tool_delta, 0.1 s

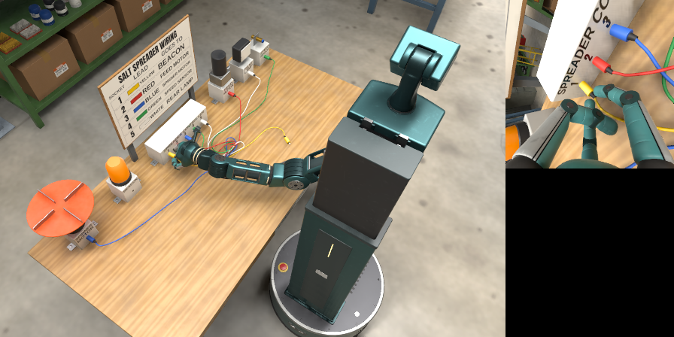R -288 1270 927, -58 70 42, 57 71 -41, 25, tips 0 29 107, 14 8 152, -14 8 153. Base. Camera 1320, 0 83 56, 100 0 0

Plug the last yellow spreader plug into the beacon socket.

R500493482500500500501t500500499i501501499m500500499 B500500500
